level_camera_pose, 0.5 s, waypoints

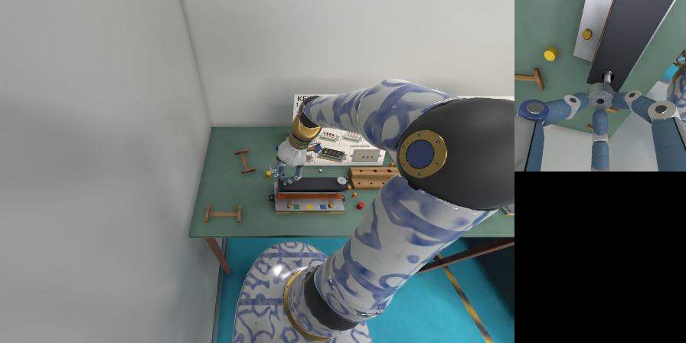R 80 527 397, -23 97 -2, -16 -6 -99, 18, tips 0 -23 146, 20 12 146, -5 3 139. Base. Camera 687, 0 79 61, 100 0 0
R520632349477597498484494401018t500500500i500500500m500500500 B500500500

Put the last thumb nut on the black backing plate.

R520631347476597496490494401005t500511496i489486493m498501501
